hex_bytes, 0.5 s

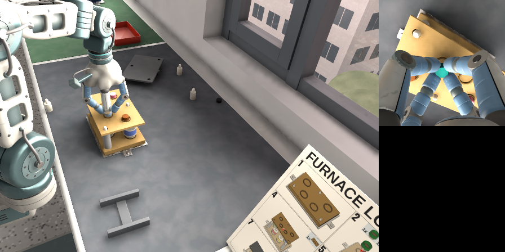R -205 551 715, 0 100 0, -25 0 97, 14, tips 0 -17 156, 17 0 156, 0 17 156, -16 0 156. Base. Camera 667, 4 64 76, 100 -6 0

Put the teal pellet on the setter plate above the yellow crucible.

7FE80186E800800800FEE80078C8348BD8008638008BC865743800864800800800
